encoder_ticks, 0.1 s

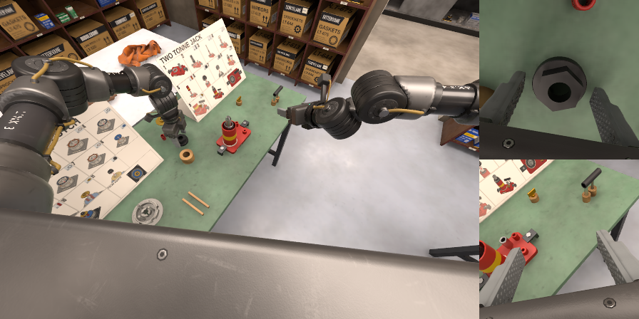R joints 88 36 -100 123 -45 -52 -46, 585 -119 239, 75 32 -59, 39 -92 0, 78. L joints 82 32 -111 72 -64 1 40, 578 321 27, 0 0 -100, 100 -4 0, 71. Torso joints 740. Base. Camera 117 7 670, 51 5 -86, 11 -99 0
3053,2459,912,3447,1533,1453,1521,78,2978,2409,782,2870,1323,2058,2501,71,740,0,0,2048

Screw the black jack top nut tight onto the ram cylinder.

3053,2460,912,3448,1533,1453,1521,78,2978,2410,782,2870,1323,2058,2501,31,740,0,0,2048
